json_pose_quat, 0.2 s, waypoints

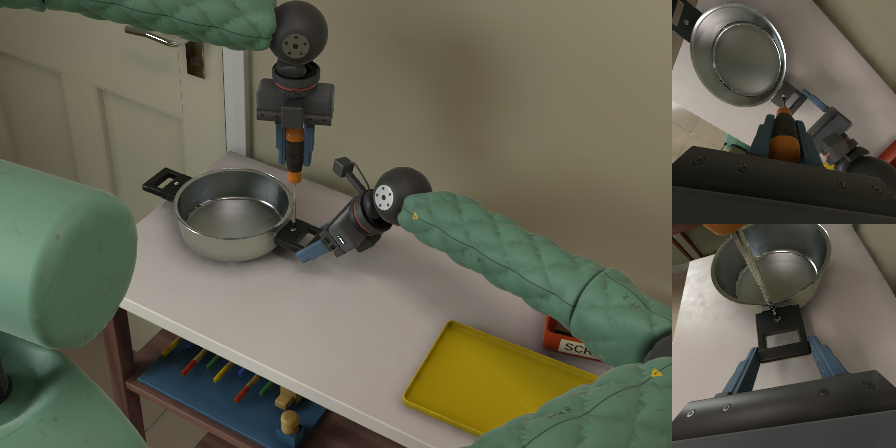R 754 108 47, -2 69 -73, 100 3 0, 66. L 752 150 203, 0 0 -100, 44 -90 0, 28. Base. Camera -202 -455 972, 68 38 -62, 51 -86 4
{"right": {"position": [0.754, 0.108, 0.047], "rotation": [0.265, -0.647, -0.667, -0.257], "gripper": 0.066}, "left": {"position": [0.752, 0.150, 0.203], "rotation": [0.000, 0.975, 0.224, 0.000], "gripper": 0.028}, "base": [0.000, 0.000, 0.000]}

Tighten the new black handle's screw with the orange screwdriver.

{"right": {"position": [0.754, 0.108, 0.046], "rotation": [0.264, -0.648, -0.667, -0.256], "gripper": 0.056}, "left": {"rotation": [0.001, 0.897, 0.441, -0.001], "gripper": 0.000}}
